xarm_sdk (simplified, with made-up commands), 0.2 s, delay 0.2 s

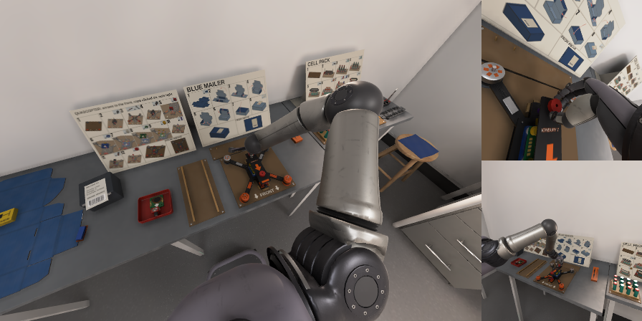R 519 -247 72, 0 1 -100, 85 -53 -1, 17, tips 10 23 104, 20 53 105, 5 51 104, -8 37 47. Base. Head -22 55. Camera 116 -30 664, 53 -21 -82, -38 -93 0
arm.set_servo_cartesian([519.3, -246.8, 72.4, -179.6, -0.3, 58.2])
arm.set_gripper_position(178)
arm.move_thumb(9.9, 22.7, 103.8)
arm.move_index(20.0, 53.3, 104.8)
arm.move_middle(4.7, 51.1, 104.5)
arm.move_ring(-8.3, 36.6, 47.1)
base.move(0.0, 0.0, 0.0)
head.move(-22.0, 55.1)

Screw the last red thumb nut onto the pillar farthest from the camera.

arm.set_servo_cartesian([519.0, -245.6, 73.1, -180.1, 0.1, -5.9])
arm.set_gripper_position(20)
arm.move_thumb(17.8, 37.9, 99.7)
arm.move_index(19.1, 47.6, 103.5)
arm.move_middle(4.6, 48.5, 103.4)
base.move(0.1, 0.0, 0.0)
